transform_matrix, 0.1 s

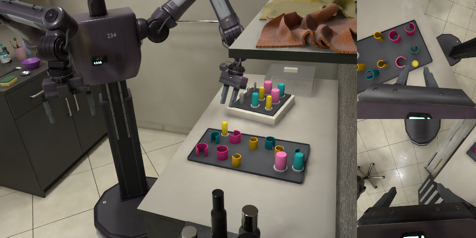R 539 -134 328, 0 0 -100, 0 100 0, 110. L 337 442 153, 15 -36 -92, -92 -39 0, 38. Base. Camera 1476 4 780, -85 17 -49, 24 97 -9
right matrix: -1.000 0.000 -0.001 0.539 0.000 1.000 -0.001 -0.134 0.001 -0.001 -1.000 0.328; gripper: 0.110
left matrix: 0.361 -0.920 0.154 0.337 -0.848 -0.392 -0.356 0.442 0.388 -0.002 -0.922 0.153; gripper: 0.038
base: 0.000 0.000 0.000

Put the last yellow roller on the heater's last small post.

right matrix: -1.000 0.000 -0.001 0.540 0.000 1.000 -0.001 -0.134 0.001 -0.001 -1.000 0.328
left matrix: 0.361 -0.919 0.156 0.352 -0.847 -0.393 -0.359 0.420 0.391 -0.003 -0.920 0.119
